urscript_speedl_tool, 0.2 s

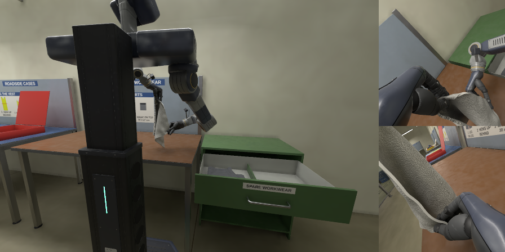R -160 229 1033, -56 47 -68, -77 0 63, 0, tips 17 39 125, 22 52 126, 5 48 127, -12 47 122, -28 49 110. L -219 11 1040, 12 98 15, -62 20 -76, 0, tips 15 -38 126, 21 -53 126, 4 -53 125, -13 -47 121, -28 -49 109. Base. Camera 1199, 0 18 98, 100 -1 0

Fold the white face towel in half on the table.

speedl(in_tool([0.009, -0.023, -0.035, -0.15, -0.17, 0.09]), a=5) # right
rq_move(255) # right
set_thumb([0.000, 0.000, 0.000]) # right
set_index([0.000, 0.000, 0.000]) # right
set_middle([0.000, 0.000, 0.000]) # right
set_ring([0.000, 0.000, 0.000]) # right
set_little([0.000, 0.000, 0.000]) # right
speedl(in_tool([-0.014, 0.004, -0.002, 0.00, 0.04, -0.05]), a=5) # left
rq_move(255) # left
set_thumb([0.000, 0.000, 0.000]) # left
set_index([0.000, 0.000, 0.000]) # left
set_middle([0.000, 0.000, 0.000]) # left
set_ring([0.000, 0.000, 0.000]) # left
set_little([0.000, 0.000, 0.000]) # left
set_base([0.000, 0.000, 0.00])
